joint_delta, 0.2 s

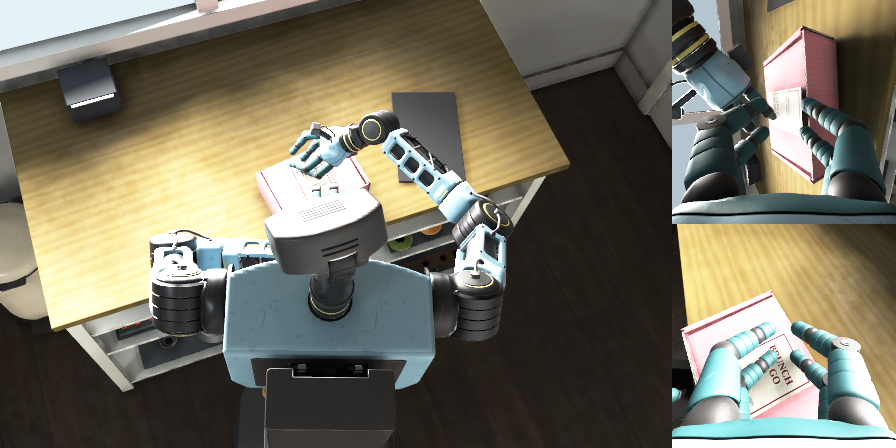R joints 49 20 -59 76 87 -60 35, 515 51 101, 1 74 -67, 100 0 1, 14, tips 19 -15 131, 19 15 131, -19 15 131, -19 -15 131. L joints 37 18 -88 120 -22 -100 93, 409 -11 121, 86 0 -51, -50 -17 -85, 34, tips 19 25 131, 19 -25 131, -19 -25 131, -19 26 131. Torso joints 706. Base. Camera -340 46 1600, 42 -5 -91, 0 -100 5

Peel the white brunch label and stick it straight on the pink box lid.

R506497501497505488502512t500494500i500506500m500519502r500494500 L499512501517499494499516t500508501i500492500m500492500r500508500 B500500500
